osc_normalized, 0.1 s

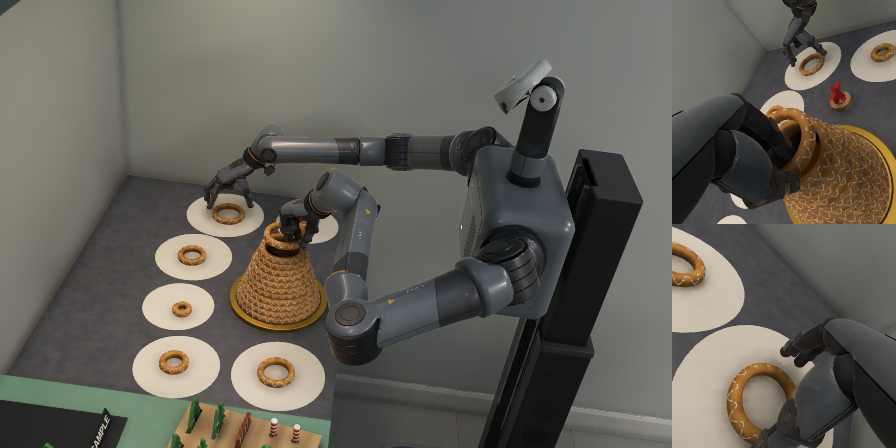R 705 -437 44, -1 0 -100, 98 18 -1, 95, tips 17 -9 123, 29 102 125, 6 102 125, -13 40 66. L 480 -84 210, 0 0 -100, -77 64 0, 9, tips 16 -34 124, 25 -60 125, 6 -59 125, -13 -42 57. Base. Camera 385 1317 1233, 1 -82 -57, -99 -9 11

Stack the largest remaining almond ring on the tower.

[0.003, 0.004, -0.011, 0.000, 0.000, 0.000, -1.00, 0.000, 0.000, 0.000, 0.000, 0.000, 0.000, 0.000, 0.000, 0.000, 0.000, 0.000, 0.000, 0.010, -0.009, -0.026, 0.000, 0.000, 0.000, 1.00, 0.000, 0.000, 0.000, 0.000, 0.000, 0.000, 0.000, 0.000, 0.000, 0.000, 0.000, 0.000, 0.000, 0.000, 0.000]
